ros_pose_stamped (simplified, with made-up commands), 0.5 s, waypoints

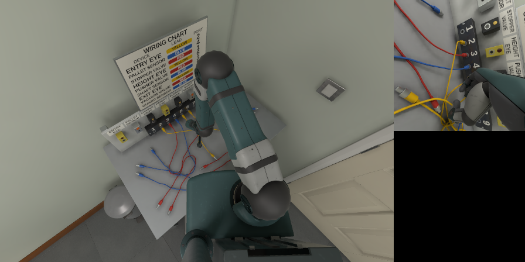R 495 164 71, 35 -32 -88, 54 84 -9, 13, tips 17 28 106, 17 67 108, 6 43 74. Camera 5 172 941, 47 -1 -88, -2 -100 0
pose: {position: {x: 0.4951, y: 0.1638, z: 0.0712}, orientation: {x: 0.260, y: 0.933, z: -0.111, w: 0.220}}
gripper: {position: 0.0126}
thumb: {thumb_x: 0.0173, thumb_y: 0.0276, thumb_z: 0.1064}
index: {index_x: 0.0172, index_y: 0.0671, index_z: 0.1077}
middle: {middle_x: 0.0061, middle_y: 0.0433, middle_z: 0.0740}

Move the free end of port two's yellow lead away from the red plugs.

pose: {position: {x: 0.5006, y: 0.1030, z: 0.0274}, orientation: {x: 0.443, y: 0.879, z: -0.058, w: 0.166}}
gripper: {position: 0.0132}
thumb: {thumb_x: 0.0172, thumb_y: 0.0267, thumb_z: 0.1059}
index: {index_x: 0.0171, index_y: 0.0668, index_z: 0.1077}
middle: {middle_x: 0.0061, middle_y: 0.0435, middle_z: 0.0742}
